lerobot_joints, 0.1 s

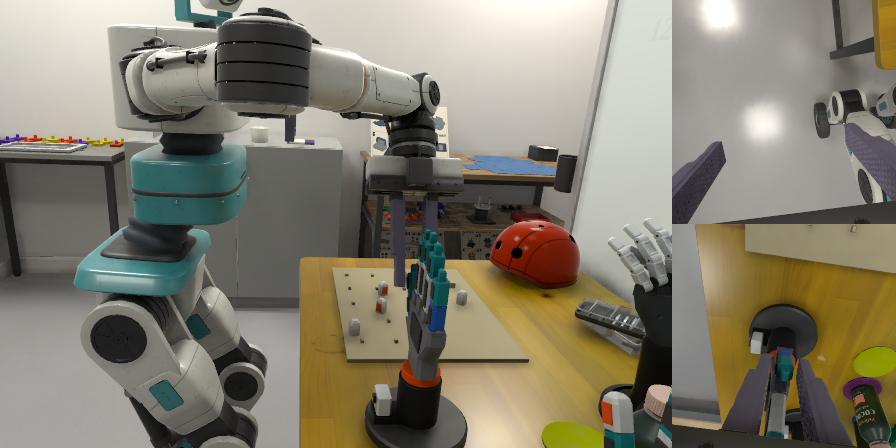R joints 100 59 -102 114 -102 104 142, 417 -376 174, 0 -42 -91, 100 1 0, 28. L joints 108 101 -74 139 -65 114 -138, 220 380 275, 0 0 -100, 0 -100 0, 128. Torso joints 326. Base. Camera 265 -973 432, 7 95 -29, 100 -5 5
{"right_j1.pos": 100.1, "right_j2.pos": 59.1, "right_j3.pos": -102.5, "right_j4.pos": 113.8, "right_j5.pos": -101.8, "right_j6.pos": 104.4, "right_j7.pos": 142.1, "right_grip.pos": 22, "left_j1.pos": 107.7, "left_j2.pos": 101.4, "left_j3.pos": -73.6, "left_j4.pos": 138.9, "left_j5.pos": -65.5, "left_j6.pos": 114.2, "left_j7.pos": -137.7, "left_grip.pos": 100, "t1.pos": 325.9, "forward.pos": 0.0, "left.pos": 0.0, "turn_left.pos": 0.0}

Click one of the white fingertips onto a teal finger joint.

{"right_j1.pos": 101.3, "right_j2.pos": 58.2, "right_j3.pos": -101.3, "right_j4.pos": 113.9, "right_j5.pos": -100.1, "right_j6.pos": 106.2, "right_j7.pos": 142.7, "right_grip.pos": 22, "left_j1.pos": 107.7, "left_j2.pos": 101.5, "left_j3.pos": -73.6, "left_j4.pos": 138.9, "left_j5.pos": -65.5, "left_j6.pos": 114.2, "left_j7.pos": -137.8, "left_grip.pos": 100, "t1.pos": 325.9, "forward.pos": -0.2, "left.pos": 0.0, "turn_left.pos": 0.0}
